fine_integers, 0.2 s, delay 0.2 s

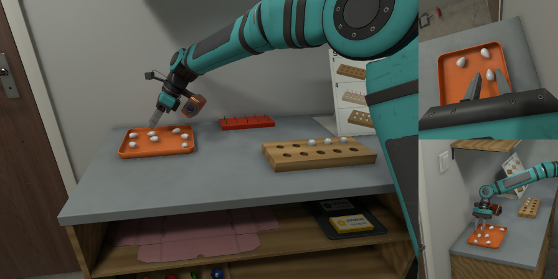R 909 264 847, 18 54 -82, 95 -32 0, 31. Camera 107 411 1155, 82 -37 -43, -42 -91 -3
90937,26405,84711,-21936,-15817,-6929,3146

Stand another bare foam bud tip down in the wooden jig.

91015,26271,83271,-22022,-15733,-6940,3146
